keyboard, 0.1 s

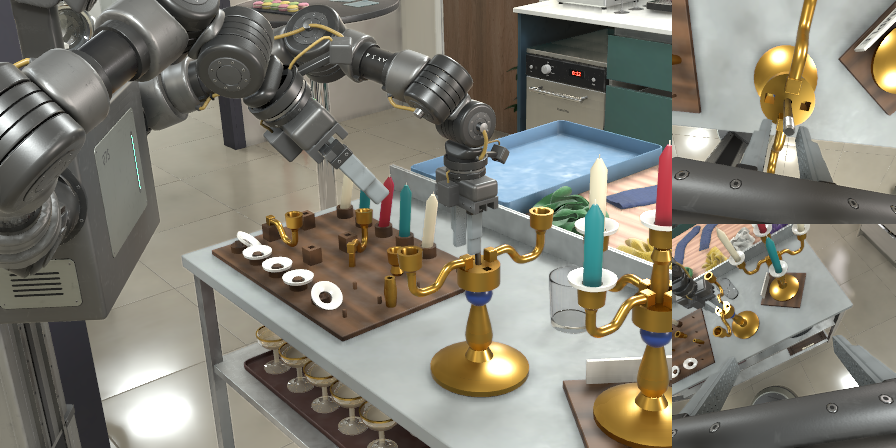R -3 364 1024, 56 78 28, 35 8 -93, 110. L 171 633 1399, 0 100 0, 47 0 -88, 30. Camera 889, -3 39 92, 100 7 0

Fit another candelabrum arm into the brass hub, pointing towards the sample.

L> r7
